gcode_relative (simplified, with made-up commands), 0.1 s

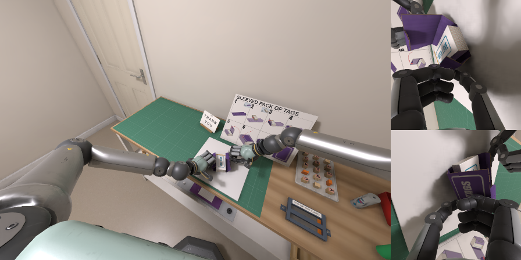R 567 -102 50, 10 54 -84, 17 82 54, 0, tips 0 0 145, 23 11 108, 0 12 109, -23 11 108. L 524 23 37, 63 -48 -61, -49 37 -79, 0, tips 0 0 145, 23 -11 108, 0 -12 109, -23 -11 108. Base. Camera 136 18 667, 70 15 -70, 21 -98 0

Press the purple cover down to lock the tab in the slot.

T1 G91 G1 X1.3 Y1.2 Z4.2 A0.7 B0.0 C0.0 S0.0
T2 G91 G1 X0.0 Y0.0 Z0.0 A0.0 B0.1 C0.3 S0.3
